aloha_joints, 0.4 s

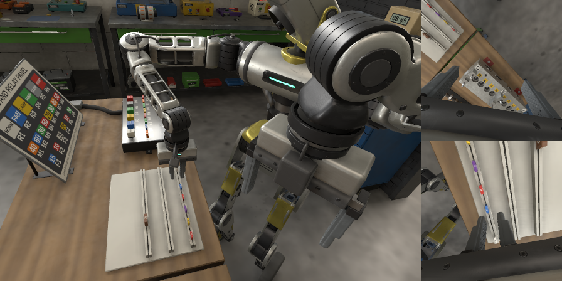R joints 92 46 -113 123 -102 71 22, 340 -165 73, 0 -1 -100, 83 -55 0, 20. L joints 121 37 -99 85 -66 102 -132, 464 192 367, 0 0 -100, 0 100 0, 110. Torso joints 429. Base. Camera 695 229 634, -62 -48 -62, -65 75 8
[2.120, 0.654, -1.735, 1.483, -1.153, 1.783, -2.303, 1.00, 1.601, 0.810, -1.980, 2.155, -1.773, 1.246, 0.390, 0.18, 0.429, 0.000, 0.000, 0.000]

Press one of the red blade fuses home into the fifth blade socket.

[2.118, 0.656, -1.735, 1.487, -1.153, 1.780, -2.302, 1.00, 1.507, 0.637, -1.976, 2.014, -1.821, 1.199, 0.449, 0.18, 0.431, 0.000, 0.000, 0.000]
